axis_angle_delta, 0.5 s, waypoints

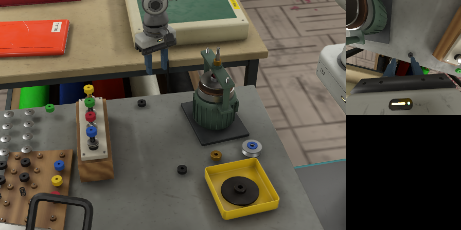R 708 -58 158, 0 1 -100, 94 35 0, 40. Base. Camera 920 1184 1020, -16 -75 -64, -98 21 0

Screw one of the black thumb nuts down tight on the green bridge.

position: 4.7 -2.7 -10.8; rotation: -0.02 -0.01 1.00 6.3
base: 0.0 0.0 0.0
